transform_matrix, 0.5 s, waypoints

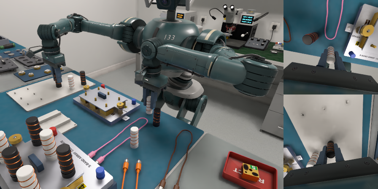R 451 -311 45, 0 0 -100, 0 -100 0, 22. L 330 133 46, 0 0 -100, 0 -100 0, 22. Base. Camera 823 506 430, -67 -56 -49, -65 76 3
right matrix: 1.000 0.000 -0.005 0.451 0.000 -1.000 -0.004 -0.311 -0.005 0.004 -1.000 0.045; gripper: 0.022
left matrix: 1.000 0.000 0.002 0.330 0.000 -1.000 0.001 0.133 0.002 -0.001 -1.000 0.046; gripper: 0.022
base: 0.000 0.000 0.000

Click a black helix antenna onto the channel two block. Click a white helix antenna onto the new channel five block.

right matrix: 1.000 0.000 -0.003 0.451 0.000 -1.000 -0.004 -0.311 -0.003 0.004 -1.000 0.046; gripper: 0.000
left matrix: 1.000 -0.010 0.001 0.353 -0.010 -1.000 0.002 0.061 0.001 -0.002 -1.000 0.096; gripper: 0.000
base: -0.001 0.000 0.000
